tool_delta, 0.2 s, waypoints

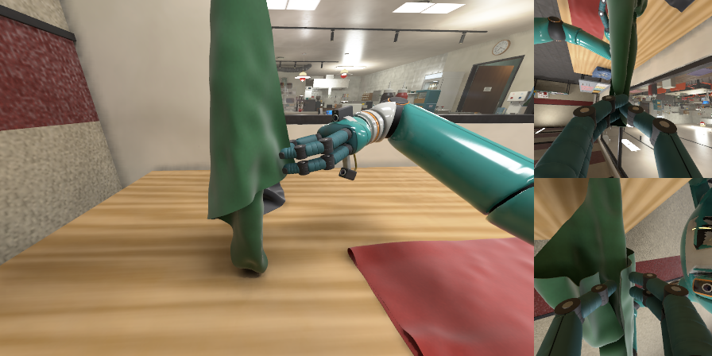R 28 73 261, -88 21 -42, 41 -8 -91, 16, tips 0 -17 145, 12 16 147, -12 16 147. L -50 -242 262, 78 49 38, -43 0 90, 0, tips 0 4 146, 12 -1 147, -12 -9 149. Base. Head -5 22. Camera 1081, 0 38 93, 100 0 0

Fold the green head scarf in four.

R502500498499500500490t500505500i500495500m500494500 L500500500500501501501t500492497i500505498m500514495 B500500500 E502501
